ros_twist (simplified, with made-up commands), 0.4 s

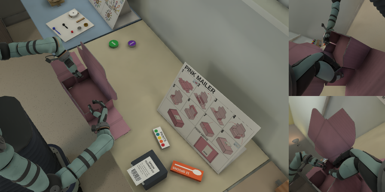R 464 -100 80, -31 95 -1, 95 31 7, 15, tips 15 27 104, 18 54 105, 5 53 105. L 493 111 59, 33 -6 -94, -6 99 -9, 3, tips 13 -31 104, 18 -46 105, 4 -46 105. Base. Camera 289 -826 1207, 30 47 -83, 84 -54 0

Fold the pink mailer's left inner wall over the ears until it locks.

right_twist: {linear: {x: 0.000, y: 0.000, z: 0.000}, angular: {x: 0.00, y: 0.00, z: 0.00}}
right_gripper: {position: 0.019}
right_thumb: {thumb_x: 0.000, thumb_y: 0.000, thumb_z: 0.000}
right_index: {index_x: 0.000, index_y: 0.003, index_z: 0.000}
right_middle: {middle_x: 0.000, middle_y: 0.000, middle_z: 0.000}
left_twist: {linear: {x: -0.027, y: 0.108, z: 0.122}, angular: {x: -0.18, y: 0.29, z: 0.06}}
left_gripper: {position: 0.041}
left_thumb: {thumb_x: -0.003, thumb_y: 0.048, thumb_z: 0.000}
left_index: {index_x: 0.000, index_y: -0.050, index_z: 0.000}
left_middle: {middle_x: -0.002, middle_y: -0.046, middle_z: 0.000}
cmd_vel: {linear: {x: 0.000, y: 0.000}, angular: {z: 0.000}}
